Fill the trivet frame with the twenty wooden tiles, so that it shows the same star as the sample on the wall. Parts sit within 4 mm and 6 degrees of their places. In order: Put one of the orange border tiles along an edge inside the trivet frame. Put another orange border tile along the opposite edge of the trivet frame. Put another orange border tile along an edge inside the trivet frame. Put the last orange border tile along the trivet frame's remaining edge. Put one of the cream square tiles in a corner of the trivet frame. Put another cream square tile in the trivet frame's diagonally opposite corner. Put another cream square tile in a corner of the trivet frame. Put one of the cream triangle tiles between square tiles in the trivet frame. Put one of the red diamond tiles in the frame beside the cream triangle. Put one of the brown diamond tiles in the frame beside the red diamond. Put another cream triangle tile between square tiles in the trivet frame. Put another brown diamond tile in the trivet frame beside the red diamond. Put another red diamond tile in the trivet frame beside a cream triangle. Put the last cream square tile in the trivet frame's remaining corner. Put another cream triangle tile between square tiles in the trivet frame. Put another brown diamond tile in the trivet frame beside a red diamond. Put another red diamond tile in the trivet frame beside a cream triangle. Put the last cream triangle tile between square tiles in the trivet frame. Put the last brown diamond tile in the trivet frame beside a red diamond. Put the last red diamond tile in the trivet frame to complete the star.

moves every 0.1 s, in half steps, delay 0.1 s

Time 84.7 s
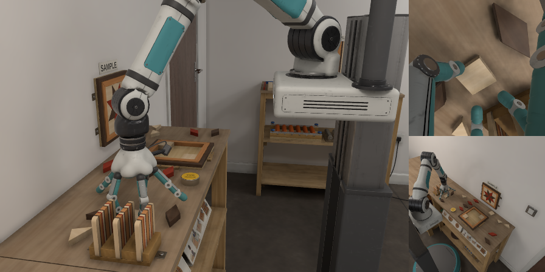C517 R459604444500600500483500401064t500460646i609465633m523533647r477532646l387464629e513460475

R502510502
R502524502
R502528502
R502522502
R502514502
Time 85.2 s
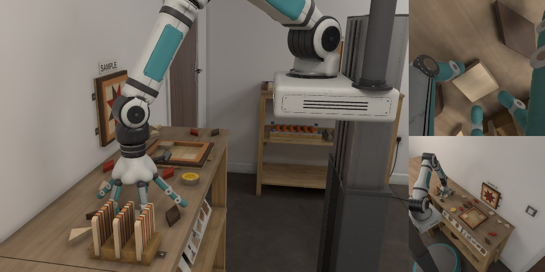C517 R458609444500600500483500401064t500460646i609465633m523533647r477532646l387464629e511463474

R502508502
hold
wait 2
Rt500502500m498497500r501498500
Rt500505500m497495500r503497500
Rr503497500
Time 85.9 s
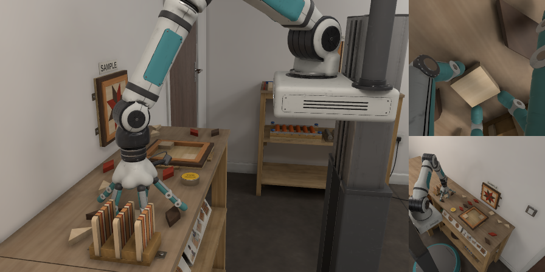C517 R458611444500600500483500401060t500462646i609465633m522531647r477531646l387464629e510465473

Rt500505500m497496500r503497500
Rt500504500m498497500r502496500
Rt500502499i503499497m498498499r500499500
Rt500505498i501500499m497495498r502497499l503501503
Ri498501502l506502505
R502492502t500506498i496501503m497494498r503496498l508502507
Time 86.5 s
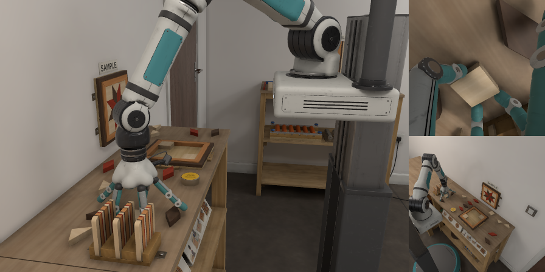C517 R459611444500600500483500401053t500465646i609465633m520528647r480528647l388464630e510465473

R502472504i496501503
R503446508500504500500i496501503r502497499l506502505
R503418518500510500500i495501503l504501503
R502400532500518500500
R501390550500528500500i496501503m498495498
